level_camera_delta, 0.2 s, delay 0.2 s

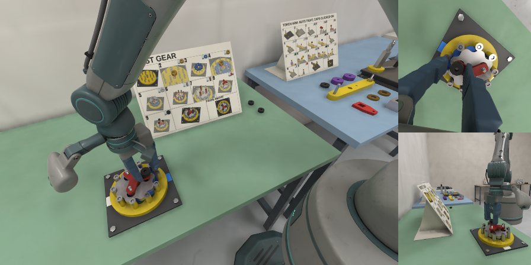R -180 420 277, 0 100 0, -72 0 -69, 36. Camera 499, -2 69 72, 100 4 0

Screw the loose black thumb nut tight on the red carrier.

R514500495500395500500
